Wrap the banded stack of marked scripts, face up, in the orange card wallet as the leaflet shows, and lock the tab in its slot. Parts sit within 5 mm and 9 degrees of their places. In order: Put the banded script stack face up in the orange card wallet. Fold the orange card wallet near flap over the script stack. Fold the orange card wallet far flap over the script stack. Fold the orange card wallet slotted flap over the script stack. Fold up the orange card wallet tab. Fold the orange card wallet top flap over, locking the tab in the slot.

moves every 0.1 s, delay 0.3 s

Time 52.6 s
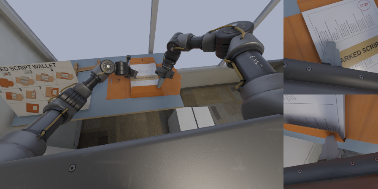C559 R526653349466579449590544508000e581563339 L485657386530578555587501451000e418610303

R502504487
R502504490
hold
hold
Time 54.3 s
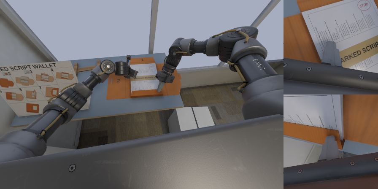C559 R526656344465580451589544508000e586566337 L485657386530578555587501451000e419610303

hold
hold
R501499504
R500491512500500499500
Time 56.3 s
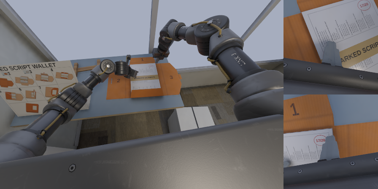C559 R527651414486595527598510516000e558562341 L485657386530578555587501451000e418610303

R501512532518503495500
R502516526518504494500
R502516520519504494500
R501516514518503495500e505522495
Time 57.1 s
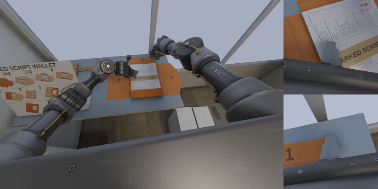C559 R529659435503573568599489507000e549579338 L485657386530578555587501451000e419610303

hold
hold
hold
R498503502
R496503502
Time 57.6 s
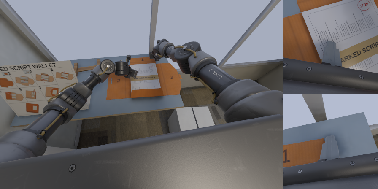C559 R529660435503573569599489507000e548581337 L485657386530578555587501451000e419610303

R494503501
R494503501
R495503501
R496503501
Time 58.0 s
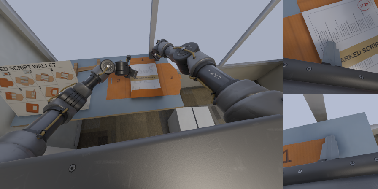C559 R528660436503573569599489507000e546581337 L485657386530578555587501451000e419610303

R496502501
R496500501
R496498501
R497496501
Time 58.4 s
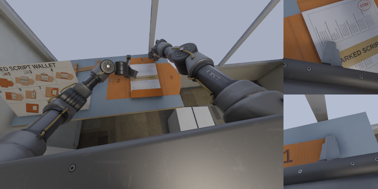C559 R527660435504573569599489506000e545582336 L485657386530578555587501451000e418610303

R500498502
R503501502
R504505502
R502508502
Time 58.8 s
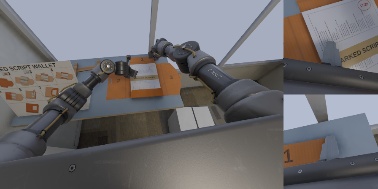C559 R527658435504573569599489506000e547580337 L485657386530578555587501451000e418610303

R498507502
R494504501
R495503501
R495503501500500502500
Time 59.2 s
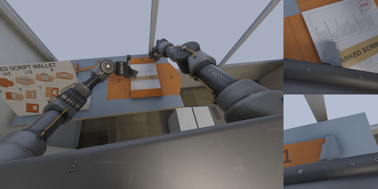C559 R528660435503573568599489507000e546581337 L485657386530578555587501451000e418610303

R496502501499500508500
R496500501498499515500
R496495500498499519500
R497489499499499518500
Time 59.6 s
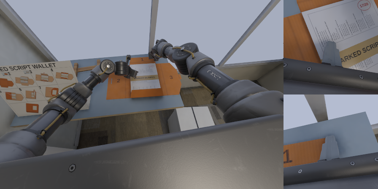C559 R527660436501573569600493506000e548581337 L485657386530578555587501451000e419610303

R496485496499500514500
R497485494499499509500
R502495498499499500500
R507507504500499492500
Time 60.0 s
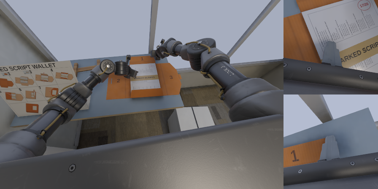C559 R527656435485572568599515506000e563576339 L485657386530578555587501451000e418610303

R506517509500500487500
R502519511501500487500
R498512508501500491500
hold
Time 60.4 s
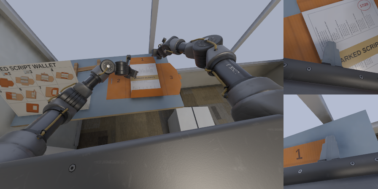C559 R529656435488573568599510507000e565575339 L485657386530578555587501451000e419610303

hold
R502503501
hold
hold
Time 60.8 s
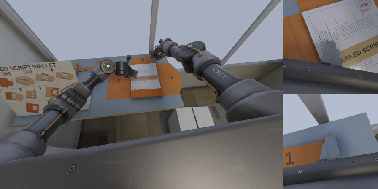C559 R529659437496573568600500507000e552581337 L486657386530578555587500451000e419610303

hold
hold
hold
R500503502
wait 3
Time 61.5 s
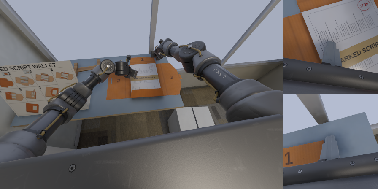C559 R529659437496573568600500507000e552581337 L485657386530578555587501451000e419610303

R499504501
R498505501
R497505501
R496504501
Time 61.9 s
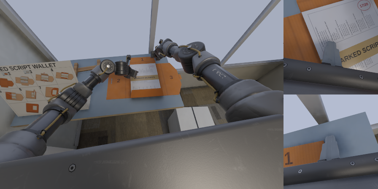C559 R529659437496573568600500506000e552581337 L485657386530578555587501451000e419610303

R494504501
R494504501
R495502501499499503500
R496499501499500505500
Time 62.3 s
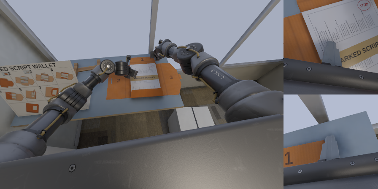C559 R528660437496573569600499506000e550582337 L485657386530578555587501451000e418610303

R498494500499500509500
R498490498498500513500
R498488496496499516500
R497488494493498516500
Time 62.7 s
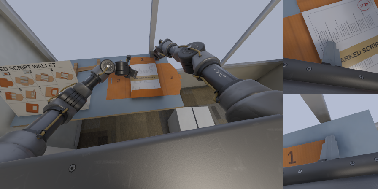C559 R527659436492573568600506506000e554580338 L485657386530578555587501451000e418610303

R496488491492498515500
R496488488492497513500
R496489486493497512500
R496491483493497510500
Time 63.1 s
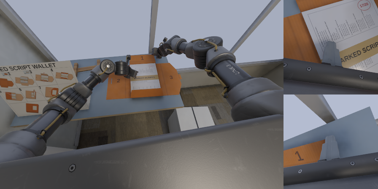C559 R527653434476574563596527506000e567575339 L485657386530578555587501451000e418610303

R496492477494497508500
R495493471495497506500
R494496464
R491501460e529492493
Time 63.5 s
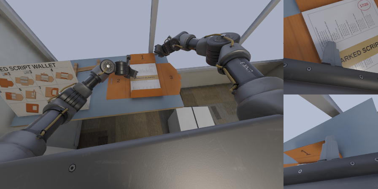C559 R527648429465574557592539505000e576572338 L485657386530578555587501451000e418610303

R486508463498498501500e518497495
R481513470
R485516479
R491518484
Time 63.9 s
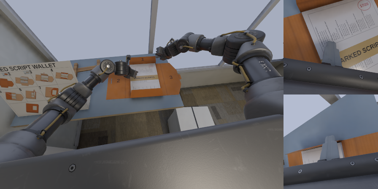C559 R525645413461574555590543506000e592568335 L484657386529578555587501452000e418610303

R496523489
R499525493
R500519500
R501511505
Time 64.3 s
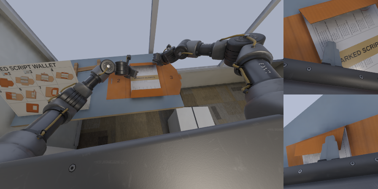C559 R521651406460574555590544506000e593571334 L485657386530578555587501451000e418610303

R500506511
R500506513
R501507510
hold
